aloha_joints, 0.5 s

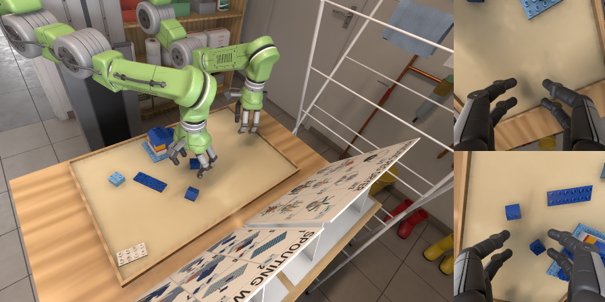R joints -26 20 60 23 137 128 -43, 557 45 927, -3 4 -100, -92 -40 1, 61, tips 18 -39 146, 18 38 146, -18 39 147, -18 -39 147. L joints 13 -6 60 65 106 164 65, 499 293 928, 0 -1 -100, -88 47 -1, 41, tips 18 29 147, 18 -29 147, -18 -29 147, -18 29 147. Torso joints 720. Base. Camera 921 -207 1448, -48 51 -71, 61 78 15
[0.226, -0.101, 1.039, 1.128, 1.855, 2.858, 1.136, 0.33, 0.018, 0.029, 0.147, 0.018, -0.029, 0.147, -0.018, -0.029, 0.147, -0.018, 0.029, 0.147, -0.446, 0.342, 1.045, 0.393, 2.393, 2.240, -0.755, 0.49, 0.018, -0.039, 0.146, 0.018, 0.038, 0.146, -0.018, 0.039, 0.147, -0.018, -0.039, 0.147, 0.720, 0.000, 0.000, 0.000]

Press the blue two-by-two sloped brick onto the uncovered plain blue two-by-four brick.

[0.227, -0.105, 1.042, 1.128, 1.855, 2.860, 1.134, 0.33, 0.018, 0.029, 0.147, 0.018, -0.029, 0.147, -0.018, -0.029, 0.147, -0.018, 0.029, 0.147, -0.429, 0.542, 0.780, 0.337, 2.458, 2.036, -0.812, 0.49, 0.018, -0.040, 0.146, 0.018, 0.039, 0.146, -0.018, 0.039, 0.147, -0.018, -0.039, 0.146, 0.720, 0.000, 0.000, 0.000]
